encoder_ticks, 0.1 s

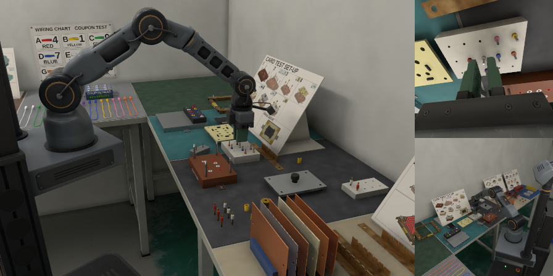R joints 31 50 79 0 51 -5, 525 -283 66, 0 1 -100, -45 -90 0, 14. Torso joints 523. Base. Camera -334 -1030 557, 63 67 -40, 73 -69 -1
2406,2618,2951,2051,2627,1989,14,523,0,0,2048

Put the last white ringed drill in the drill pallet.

2407,2624,2952,2051,2620,1988,14,523,0,0,2048
